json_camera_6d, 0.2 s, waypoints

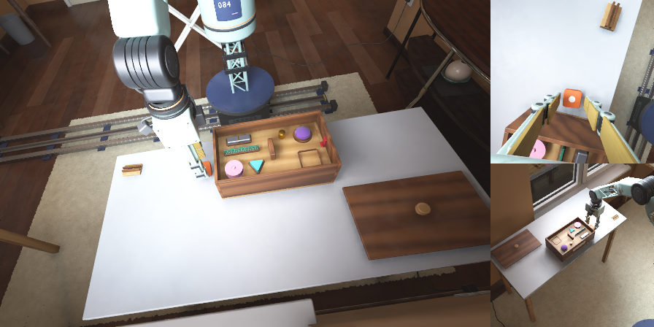R -136 -1 698, 11 52 85, -23 -82 53, 64. Camera 1363, -10 -53 -84
{"arm": {"position": [-0.136, -0.001, 0.698], "rotation": [-0.968, 0.248, -0.033, -0.227, -0.815, 0.533], "gripper": 0.064}}

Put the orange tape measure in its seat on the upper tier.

{"arm": {"position": [-0.134, 0.007, 0.709], "rotation": [-0.970, 0.240, -0.029, -0.218, -0.816, 0.535], "gripper": 0.064}}
